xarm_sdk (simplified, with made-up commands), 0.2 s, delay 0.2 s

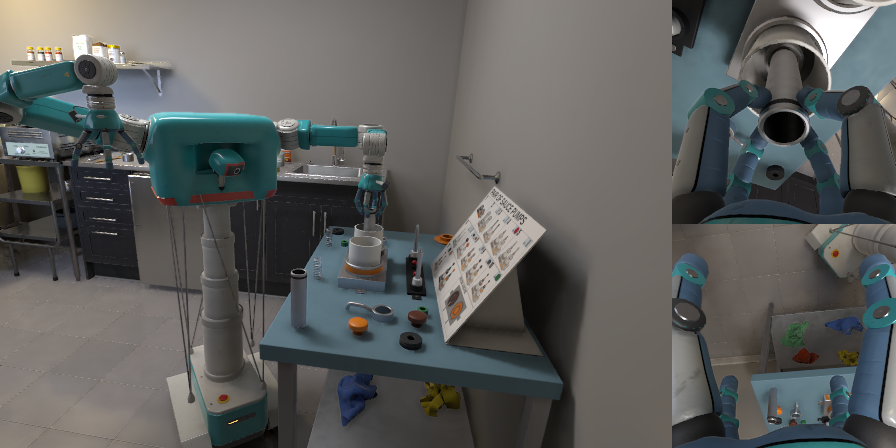R 328 -332 339, 0 0 -100, 0 100 0, 126, tips 0 -73 123, 72 0 123, 0 72 123, -72 0 123. L 484 370 173, 1 0 -100, 60 -80 0, 30, tips 0 22 122, 22 0 123, 0 -22 123, -22 0 122. Base. Camera 1466 -328 500, -83 48 -29, 49 87 4
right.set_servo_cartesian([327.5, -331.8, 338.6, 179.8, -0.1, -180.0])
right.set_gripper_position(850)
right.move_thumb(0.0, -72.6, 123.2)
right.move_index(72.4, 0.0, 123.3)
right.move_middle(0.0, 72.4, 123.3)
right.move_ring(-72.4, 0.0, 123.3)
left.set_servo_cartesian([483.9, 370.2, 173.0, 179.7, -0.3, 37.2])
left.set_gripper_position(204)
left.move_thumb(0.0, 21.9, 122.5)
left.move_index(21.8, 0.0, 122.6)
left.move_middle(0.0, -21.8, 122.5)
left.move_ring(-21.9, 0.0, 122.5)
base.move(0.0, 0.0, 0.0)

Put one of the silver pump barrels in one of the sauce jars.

right.set_servo_cartesian([327.5, -332.0, 338.5, 179.8, -0.1, -180.0])
left.set_servo_cartesian([483.6, 370.4, 163.0, 179.7, -0.4, 37.2])
left.set_gripper_position(106)
left.move_thumb(0.0, 8.0, 116.1)
left.move_index(1.3, 0.0, 112.6)
left.move_middle(0.0, -1.4, 112.5)
left.move_ring(-1.4, 0.0, 112.5)
base.move(0.2, 0.0, 0.0)
